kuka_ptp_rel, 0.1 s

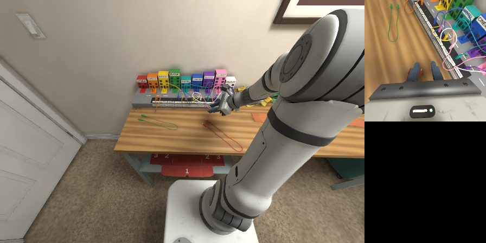R joints 21 8 128 62 51 42, 502 -3 110, 40 58 -71, 91 -37 21, 30. Torso joints 350. Base. Camera 1 151 578, 65 1 -76, 2 -100 0

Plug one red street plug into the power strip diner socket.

PTP_REL {A1 2.06, A2 0.83, A3 3.76, A4 5.03, A5 1.49, A6 -3.08}
